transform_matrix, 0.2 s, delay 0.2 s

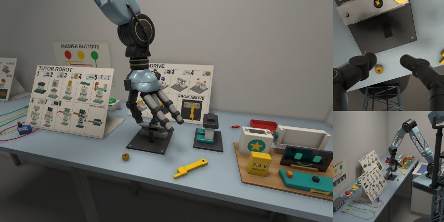R 621 -23 119, 0 -6 -100, -5 -100 6, 36, tips 0 -30 176, 30 125 157, 0 29 178, -30 124 157. Base. Camera 248 -341 369, 78 48 -41, 53 -85 0
matrix: 0.999 -0.050 -0.003 0.621 -0.050 -0.997 -0.058 -0.023 0.000 0.058 -0.998 0.119; gripper: 0.036; thumb: 0.000 -0.030 0.176; index: 0.030 0.125 0.157; middle: 0.000 0.029 0.178; ring: -0.030 0.124 0.157
base: 0.000 0.000 0.000

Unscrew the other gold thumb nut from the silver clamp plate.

matrix: 0.756 0.654 0.033 0.677 0.655 -0.755 -0.038 -0.036 0.000 0.050 -0.999 0.120; index: 0.030 0.124 0.157; middle: 0.000 0.028 0.178
